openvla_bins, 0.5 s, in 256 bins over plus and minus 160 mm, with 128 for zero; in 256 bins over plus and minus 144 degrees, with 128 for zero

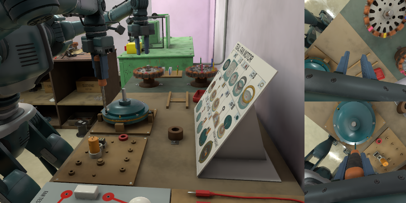R -166 -89 797, 5 93 36, 73 22 -65, 29. L -44 -225 1108, 5 93 36, 89 -21 41, 30. Base. Camera 386, -5 -93 -36

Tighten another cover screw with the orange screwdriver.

128 128 128 130 174 146 0 128 128 128 128 128 128 69 128 128 128
